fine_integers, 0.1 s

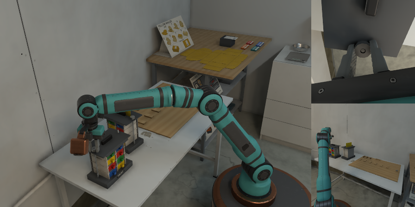R 861 386 209, 0 0 -100, -100 -3 0, 24. Base. Camera 350 1400 1045, 18 -86 -48, -98 -20 -2
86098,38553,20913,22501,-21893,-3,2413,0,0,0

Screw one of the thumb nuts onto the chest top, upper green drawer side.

86015,38452,20957,14863,-27638,-7,1564,-11,-2,0
